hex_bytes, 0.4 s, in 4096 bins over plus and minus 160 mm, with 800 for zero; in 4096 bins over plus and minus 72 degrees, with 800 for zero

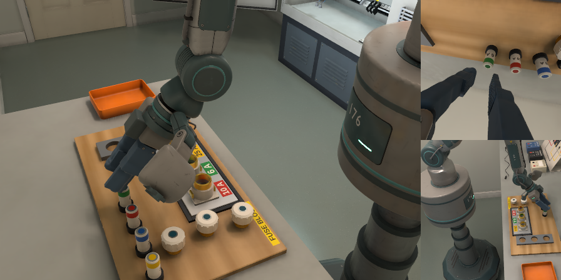R -160 474 513, -60 78 -15, 25 0 -97, 30. Camera 566, 0 60 80, 100 0 0

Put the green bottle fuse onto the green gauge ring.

8947F08AD800800800A9F
